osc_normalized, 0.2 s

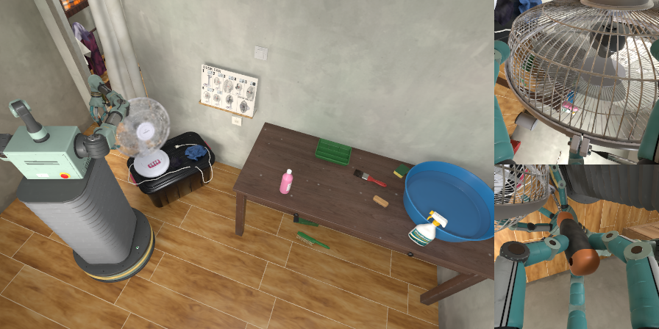R 503 -14 245, -44 11 -89, -56 75 37, 26, tips 0 -19 145, 19 12 146, -18 11 146. L 512 -63 24, 42 -88 -22, 76 21 62, 142, tips 0 89 142, 72 -42 144, -79 -47 140. Base. Camera -948 -871 1614, 61 -6 -79, -4 -100 4

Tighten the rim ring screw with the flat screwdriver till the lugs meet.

[-0.001, -0.003, -0.002, 0.000, 0.000, 0.000, 0.85, 0.000, 0.000, 0.000, 0.000, 0.000, 0.000, 0.000, 0.000, 0.000, 0.000, 0.000, 0.000, 0.000, 0.000, 0.000, -1.00, 0.000, 0.000, 0.000, 0.000, 0.000, 0.000, 0.000, 0.000, 0.000, 0.000, 0.000, 0.000]
